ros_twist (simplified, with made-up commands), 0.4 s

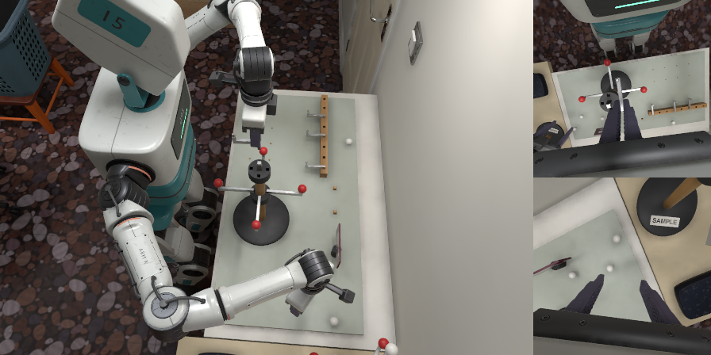R 493 -388 159, 0 0 -100, -56 -83 0, 76. L 347 -70 408, -3 1 -100, 2 100 1, 7. Base. Camera 414 -648 1235, -4 50 -87, 100 6 0

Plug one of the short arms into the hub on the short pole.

right_twist: {linear: {x: 0.000, y: 0.000, z: 0.000}, angular: {x: 0.00, y: 0.00, z: 0.00}}
right_gripper: {position: 0.076}
left_twist: {linear: {x: -0.042, y: -0.076, z: -0.056}, angular: {x: 0.00, y: 0.01, z: 0.00}}
left_gripper: {position: 0.000}
cmd_vel: {linear: {x: 0.000, y: 0.000}, angular: {z: 0.000}}
